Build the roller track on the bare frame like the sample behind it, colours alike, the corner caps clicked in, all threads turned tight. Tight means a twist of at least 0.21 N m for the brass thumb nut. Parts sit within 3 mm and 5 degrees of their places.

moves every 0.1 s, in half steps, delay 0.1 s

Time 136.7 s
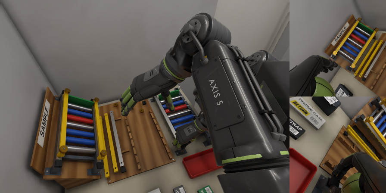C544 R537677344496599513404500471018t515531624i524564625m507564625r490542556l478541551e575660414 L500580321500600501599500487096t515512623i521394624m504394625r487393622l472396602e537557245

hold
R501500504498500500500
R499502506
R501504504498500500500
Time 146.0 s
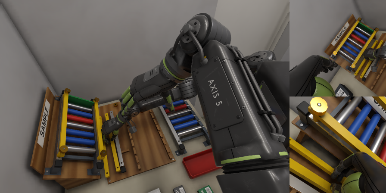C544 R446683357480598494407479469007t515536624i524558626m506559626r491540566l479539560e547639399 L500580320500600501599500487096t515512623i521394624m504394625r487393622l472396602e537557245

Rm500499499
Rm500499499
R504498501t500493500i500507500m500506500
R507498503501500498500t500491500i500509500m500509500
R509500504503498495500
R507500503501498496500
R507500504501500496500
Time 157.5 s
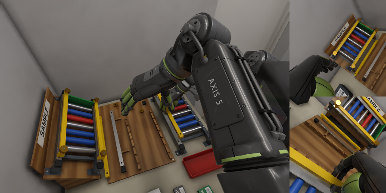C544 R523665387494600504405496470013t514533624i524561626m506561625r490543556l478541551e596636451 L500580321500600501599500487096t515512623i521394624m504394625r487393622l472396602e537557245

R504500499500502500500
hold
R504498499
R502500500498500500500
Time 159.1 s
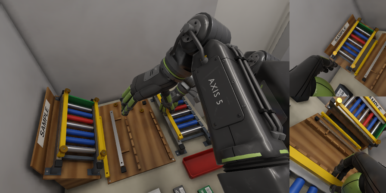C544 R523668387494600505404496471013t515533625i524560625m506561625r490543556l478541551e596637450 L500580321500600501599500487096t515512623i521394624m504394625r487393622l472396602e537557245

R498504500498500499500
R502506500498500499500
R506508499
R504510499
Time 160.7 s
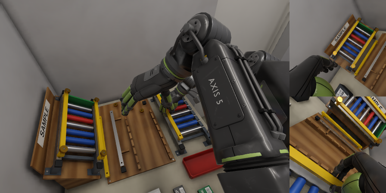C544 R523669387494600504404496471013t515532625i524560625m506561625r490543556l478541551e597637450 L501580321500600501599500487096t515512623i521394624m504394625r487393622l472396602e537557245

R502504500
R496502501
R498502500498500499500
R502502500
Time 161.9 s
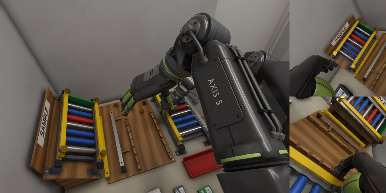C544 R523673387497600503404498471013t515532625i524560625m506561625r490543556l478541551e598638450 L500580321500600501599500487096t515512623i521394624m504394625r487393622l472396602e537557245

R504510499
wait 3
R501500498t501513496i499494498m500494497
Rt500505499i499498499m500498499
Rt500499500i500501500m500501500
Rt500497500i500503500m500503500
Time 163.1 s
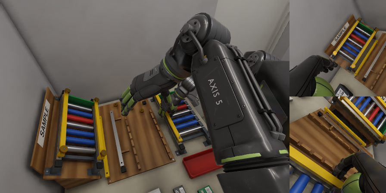C544 R523676387497600504404498471023t515527625i524565625m506566625r490543557l478541551e598638450 L500580321500600501599500487096t515512623i521394624m504394625r487393622l472396602e537557245

Rt500501500r500500504l500499503
Rr500500504l500500502
R500494498r500500502
R489474496r500500502l501500502
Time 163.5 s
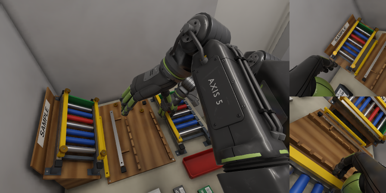C544 R523676387497600504404498471025t515527624i524566625m506567625r490541563l478540556e598638450 L500580321500600501599500487096t515512623i521394624m504394625r487393622l472396602e537557245

R473458492r500500502
R444468482498500500500l501500502
R417486472r500499501
R404496469499498502500r500499501
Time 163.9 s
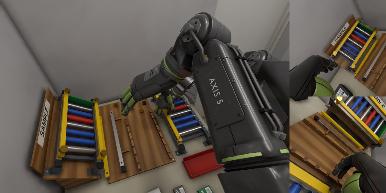C544 R516670385497600503404498471024t515527624i524566625m506567625r490541565l479539558e591639447 L501579321500600501599500487096t515512623i521394624m504394625r487393622l472396602e537557245

R404496467
R406496469497500505500
R405496471
R405500471
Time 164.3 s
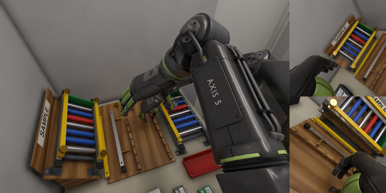C544 R495670378496600501405496470024t515527624i524566625m506567625r490540566l479540559e574643435 L500580321500600501599500487096t515512623i521394624m504394625r487393622l472396602e537557245

R404502469497500505500
R405512471
R407522473
R413534473497500505500
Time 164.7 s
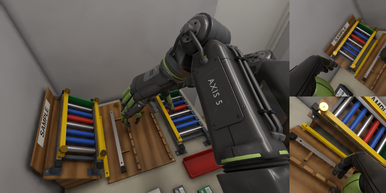C544 R476670373495600500405495470024t515527624i524566625m506567625r490540566l479540559e560641422 L500580321500600501599500487096t515512623i521394624m504394625r487393622l472396602e537557245

R420548476
R434558481499500504500
R449556485499500504500
R474536494
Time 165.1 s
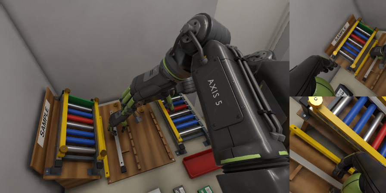C544 R455681366493600498405493470024t515527624i524566625m506567625r490540566l479540559e550639408 L500580320500600501599500487096t515512623i521394624m504394625r487393622l472396602e537557245

R494512499
hold
hold
hold
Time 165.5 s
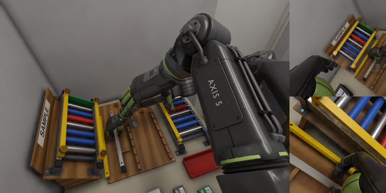C544 R451686365492600498405492470024t515527624i524566625m506567625r490540566l479540559e548639403 L500580320500600501599500487096t515512623i521394624m504394625r487393622l472396602e537557245

hold
R502498501
hold
R502498501
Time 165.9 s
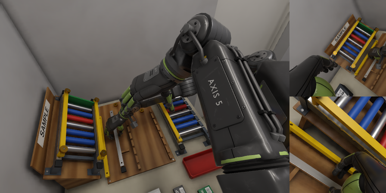C544 R451686365492600498405492470024t515527624i524566625m506567625r490540566l479540559e549639403 L500580320500600501599500487096t515512623i521394624m504394625r487393622l472396602e537557245

hold
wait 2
R504514501
R505530503
R505524503
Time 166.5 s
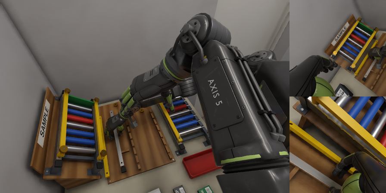C544 R451686365492600498405491470024t515527624i524566625m506567625r490540566l479540559e549639403 L500580320500600501599500487096t515512623i521394624m504394625r487393622l472396602e537557245

hold
hold
hold
Rt500504500i500495500m500496500
hold
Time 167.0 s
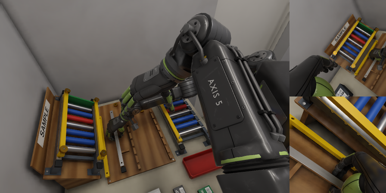C544 R452691366492600498405492470024t515527624i524566625m506567625r490540566l479540559e549640402 L500580320500600501599500487096t515512623i521394624m504394625r487393622l472396602e537557245

Rt500504500i500495500m500495500
Rt500504500i500495500m500495500
Rt500499500i500499500m500495500
Rt500504499i499498499m500499499
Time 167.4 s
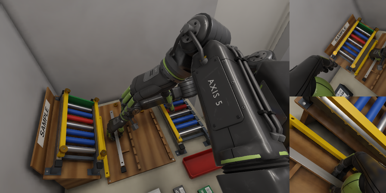C544 R452691366492600498405492470015t515531625i524561626m506561625r490540566l479540559e549640402 L500580320500600501599500487096t515512623i521394624m504394625r487393622l472396602e537557245

Rt501515495i498493497m500495497r500500498l500500499
Rt502525491i498489496m500491495r500500497l500500497
R509486502t503526490i498487496m499489495
R522464505i498487495r500500497
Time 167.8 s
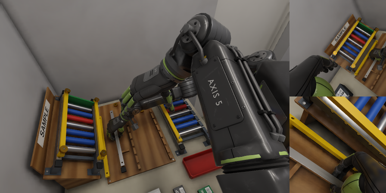C544 R452691366492600498405492470013t515533624i524560625m507561625r490540564l479540557e549640402 L500580320500600501599500487096t515512623i521394624m504394625r487393622l472396602e537557245

R535444510m499488495r500500497l501501498e515498548
R546432514500496500500l501501498
R550426511t503525490m500489495r500500497l501501498
R550424503500496500500l500500498
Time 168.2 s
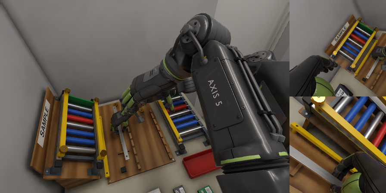C544 R460679368492600498405491469012t515532624i523560625m506560625r490540561l479540555e553640412 L500580320500600501599500487096t515512623i521394624m504394625r487393622l472396602e537557245

R548428493502496500500i498488496r500501497l500500498
R543436484502496500500
R531454482r500501498l500501498
R514476490500498498500
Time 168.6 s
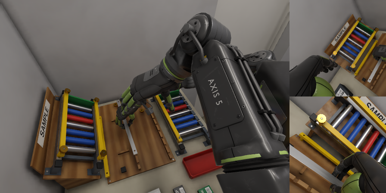C544 R468666367491600498406491466012t515533624i523560625m507560625r490541558l479541553e556639419 L500580321500600501599500487096t515512623i521394624m504394625r487393622l472396602e537557245

R505492497
Ri498487495r500501499
hold
B497497497
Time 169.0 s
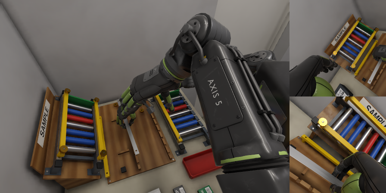C544 R470663366492600498406492466012t515533624i523560625m507560625r490542557l478541551e555638419 L500580320500600501599500487096t515512623i521394624m504394625r487393622l472396602e537557245

Rr499501499 B489489489
B479478477
B469468467
B463463462
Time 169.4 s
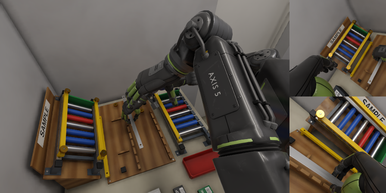C544 R478664377493600499405493470012t515533624i523560625m507560625r490543556l478542551e564638426 L506580330501600501598500483096t515512623i521394624m504394625r487393622l472396602e539557252

R509494508499500502500 B462462461
B466466465
B474474473
B485485484
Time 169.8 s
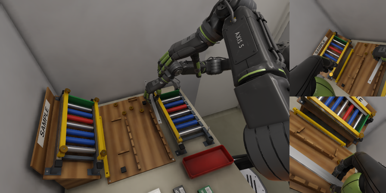C544 R505663408491600499402491481012t515533624i523560625m507560625r490543556l478542551e594638444 L529579359499600500596501471096t515512623i521394624m504394625r487393622l472396602e549557275

hold
hold
hold
hold
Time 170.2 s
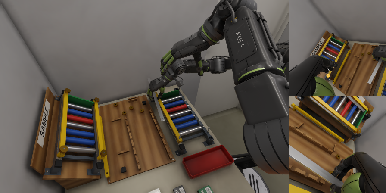C544 R507663410491600499402491483012t515533624i523560625m507560625r490543556l478542551e600638447 L529580360500600501595500470096t515512623i521394624m504394625r487393622l472396602e552558279

hold
hold
hold
hold
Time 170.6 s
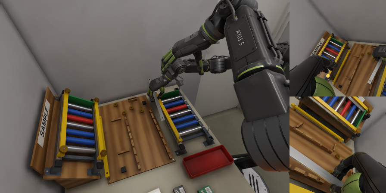C544 R508663410491600499402491483012t515533624i523560625m507560625r490543556l478542551e601638448 L530579361500600501595500470096t515512623i521394624m504394625r487393622l472396602e552557280

hold
hold
R530498494500498500500
R562496488502496499500
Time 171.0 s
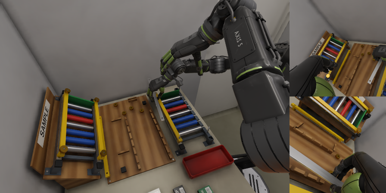C544 R508663410492600499402492482012t515533624i523560625m507560625r490543556l478542551e601638448 L529580360500600501595500470096t515512623i521394624m504394625r487393622l472396602e552557280

R583498486503496501500
R590498482502496499500
R594500481502494499500
R594498481502494499500
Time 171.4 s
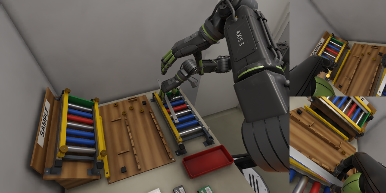C544 R526663407491600501403492479012t515533624i523560625m507560625r490543556l478542551e610642454 L530579360500600501595500470096t515512623i521394624m504394625r487393622l472396602e552557280

R594500481501494497500
R594500481501494497500
R595500478502494499500
R592502480504494498500
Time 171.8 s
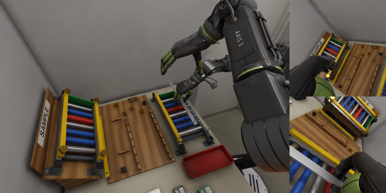C544 R546664403491600501404492475012t515533624i523560625m507560625r490543556l478542551e622645459 L529580360500600501595500470096t515512623i521394624m504394625r487393622l472396602e552557280

R576514484503494497500
R553524488501496497500
R527516492
R510504498
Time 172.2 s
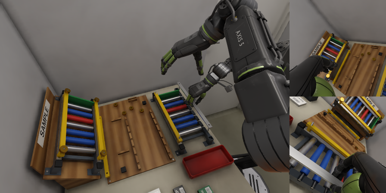C544 R560667400492600502404493472012t515533624i523560625m507560625r490543556l478542551e632646462 L530580360500600501595500470096t515512623i521394624m504394625r487393622l472396602e552557280

hold
hold
R502502499503498501500
R504504498
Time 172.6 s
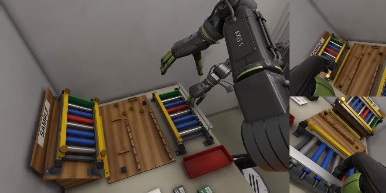C544 R561668400492600503404493471012t515533624i523560625m507560625r490543556l478542551e633646462 L529580360500600501595500470096t515512623i521394624m504394625r487393622l472396602e552557280

R504506498503500501500i499488496m499488494
R501504497
R499502498
R499502498503502501500
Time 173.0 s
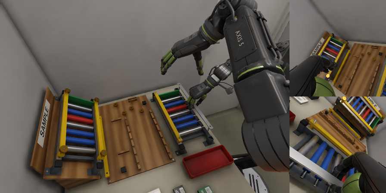C544 R561669400492600504405493471012t515533624i525560625m507560625r490543556l478542551e634647462 L529580360500600501595500470096t515512623i521394624m504394625r487393622l472396602e552557280

R501502497
R504502498503500503500
R504500498503498501500
hold
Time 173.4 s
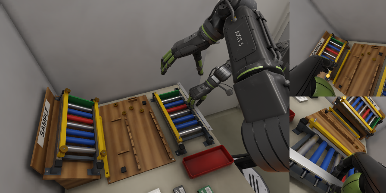C544 R561670400491599506404493471012t515533624i525560625m507560625r490543556l478542551e634648461 L529580360500600501595500470096t515512623i521394624m504394625r487393622l472396602e552557280

R502498499
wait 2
R500500500498500501500
R501500502494502501500
R501500502493500499500
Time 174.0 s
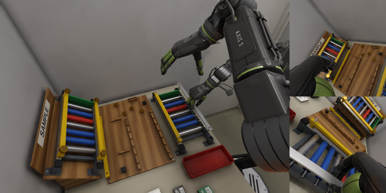C544 R561670400491599506405493471012t515533624i525560625m507560625r490543556l478542551e634648461 L529580360500600501595500470096t515512623i521394624m504394625r487393622l472396602e552557280

R500502500
hold
R501500497497500499500
R501502497
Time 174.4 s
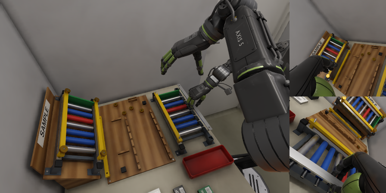C544 R561671400492600502405493471012t515533624i525560625m507560625r490543556l478542551e635647462 L529580361500600501595500470096t515512623i521394624m504394625r487393622l472396602e552557280

R502502499497500499500
R503500501
hold
hold
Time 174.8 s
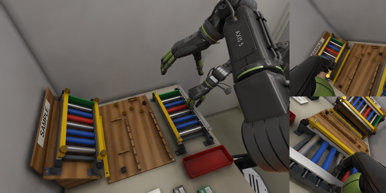C544 R561672400493600500404493471012t515533624i525560625m507560625r490543556l478542551e636647462 L529580360500600501595500470096t515512623i521394624m504394625r487393622l472396602e552557280

Rt504525490
R501498497
R501502497503500501500
R501504497503500503500
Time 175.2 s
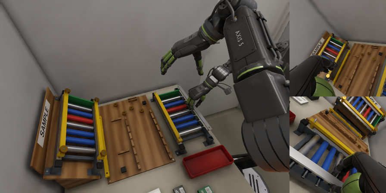C544 R561672400492600500404493471012t516533624i525560625m507560625r490543556l478542551e636647462 L529580360500600501595500470096t515512623i521394624m504394625r487393622l472396602e552557280

R501504497503500503500
R499504498503500501500
R504504498
R506504498
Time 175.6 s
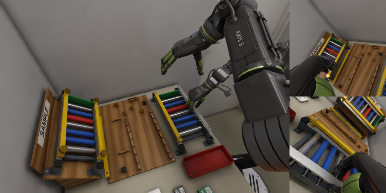C544 R561674400491600503405492471012t516532624i525560625m507560625r490543556l478542551e636648462 L530580360500600501595500470096t515512623i521394624m504394625r487393622l472396602e552557280

R502504499
R497506499497500499500
R502504499
R506502499
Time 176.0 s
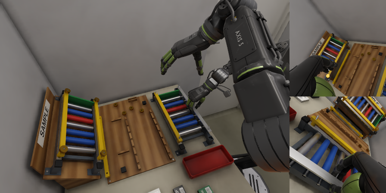C544 R561675400492600501405493471012t516532624i525560625m507560625r490543556l478542551e637648462 L529580360500600501595500470096t515512623i521394624m504394625r487393622l472396602e552557280

R504504498498500501500
R500504500497500499500
hold
hold
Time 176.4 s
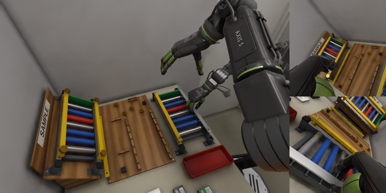C544 R561676400492600500405493471012t516533624i525560625m507560625r490543556l478542551e638648462 L529580361500600501595500470096t515512623i521394624m504394625r487393622l472396602e552557280

hold
R501502497e496496502
R501508497503500501500
R502510499
R502512499
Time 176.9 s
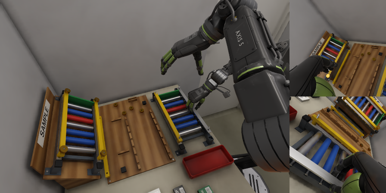C544 R561678400492600501405493471012t516532624i525560625m507560625r490543556l478542551e638648462 L529580360500600501595500470096t515512623i521394624m504394625r487393622l472396602e552557280

R502512499
R502512499
R502506499
hold
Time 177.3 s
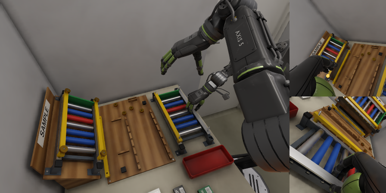C544 R561680400492600501405493471012t516532624i525560625m507560625r490543556l478542551e639649462 L529580360500600501595500470096t515512623i521394624m504394625r487393622l472396602e552557280

hold
hold
Rt501513496i498494498m499494498
Rt501500500i500499500m500499500
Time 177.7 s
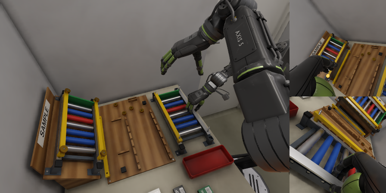C544 R561681400492600501405493471012t516532624i525560625m507560625r490543556l478542551e640649462 L529580360500600501595500470096t515512623i521394624m504394625r487393622l472396602e552557280

Rt500498500i500502500m500502500
Rt500497500i501504500m500504500
Rt500493500i500510500m500509500r500499502l500499501
Rt499493500i499509500m500510500r501497503l501497503
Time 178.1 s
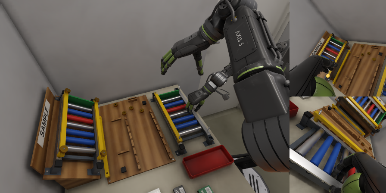C544 R561681400492600501405493471018t516529624i525563625m506562625r490543556l478542551e640649462 L529580360500600501595500470096t515512623i521394624m504394625r487393622l472396602e552557280

Rt499496500i499506500m500510501r500498506l501498505
Ri499501500m500506500r500499504
Rm500502500r500500503l500500502
Rr500500502l500500502
